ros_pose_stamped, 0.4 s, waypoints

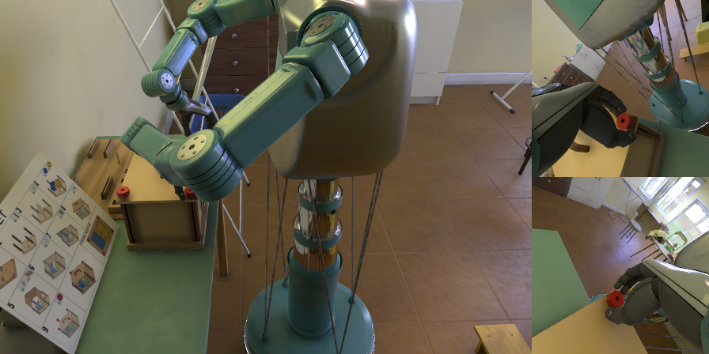R 343 -168 930, 0 0 -100, -90 -44 0, 39, tips 15 20 124, 24 74 125, 6 75 125. L 345 102 928, 0 0 -100, 61 79 0, 39, tips 15 -20 124, 24 -74 125, 7 -73 125. Base. Camera 185 1014 1597, -3 -82 -57, -100 4 -1
right_pose: {position: {x: 0.3434, y: -0.1683, z: 0.9295}, orientation: {x: -0.849, y: 0.528, z: 0.002, w: 0.001}}
right_gripper: {position: 0.0393}
right_thumb: {thumb_x: 0.0151, thumb_y: 0.0204, thumb_z: 0.1241}
right_index: {index_x: 0.0241, index_y: 0.0741, index_z: 0.1252}
right_middle: {middle_x: 0.0061, middle_y: 0.0753, middle_z: 0.1250}
left_pose: {position: {x: 0.3448, y: 0.1020, z: 0.9285}, orientation: {x: -0.323, y: -0.946, z: -0.002, w: 0.000}}
left_gripper: {position: 0.0388}
left_thumb: {thumb_x: 0.0154, thumb_y: -0.0198, thumb_z: 0.1244}
left_index: {index_x: 0.0241, index_y: -0.0740, index_z: 0.1250}
left_middle: {middle_x: 0.0067, middle_y: -0.0734, middle_z: 0.1254}
base: {forward: 0.0000, left: 0.0000, turn_left: 0.000}

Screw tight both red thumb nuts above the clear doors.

right_pose: {position: {x: 0.3428, y: -0.1684, z: 0.9291}, orientation: {x: -0.919, y: 0.395, z: 0.002, w: 0.001}}
right_gripper: {position: 0.0351}
right_thumb: {thumb_x: 0.0155, thumb_y: 0.0211, thumb_z: 0.1241}
right_index: {index_x: 0.0241, index_y: 0.0721, index_z: 0.1252}
right_middle: {middle_x: 0.0061, middle_y: 0.0723, middle_z: 0.1250}
left_pose: {position: {x: 0.3444, y: 0.1016, z: 0.9290}, orientation: {x: -0.181, y: -0.984, z: 0.000, w: -0.001}}
left_gripper: {position: 0.0333}
left_thumb: {thumb_x: 0.0154, thumb_y: -0.0210, thumb_z: 0.1246}
left_index: {index_x: 0.0241, index_y: -0.0720, index_z: 0.1260}
left_middle: {middle_x: 0.0067, middle_y: -0.0720, middle_z: 0.1254}
base: {forward: -0.0001, left: 0.0000, turn_left: 0.000}
